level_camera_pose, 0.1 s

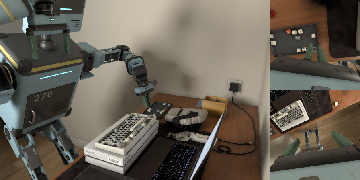R -281 103 737, 1 100 0, -61 0 -79, 110. L 67 497 1226, 22 97 -9, -75 11 -66, 16. Base. Camera 1319, -1 31 95, 100 2 0
R430526434501600500439500421110 L517624557522597491425511434016 B500500500

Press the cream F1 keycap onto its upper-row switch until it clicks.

L516618547516599494407513466014
